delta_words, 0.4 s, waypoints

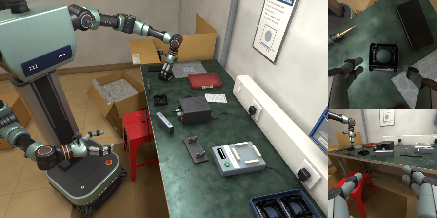R -261 688 618, 80 21 57, 58 0 -82, 90, tips 0 -54 145, 12 53 147, -12 53 147. L 16 716 1264, -23 97 12, 45 0 89, 91, tips 0 57 146, 12 -52 147, -12 -51 147. Camera 773, -1 64 77, 100 1 0

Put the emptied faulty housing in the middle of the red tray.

R right 0 open 1t500499500i500500500m500501500 L right 1 up 32 near 69 tipnear 5 ccw 7 tipright 2 open 22t500509500i500488500m500487500
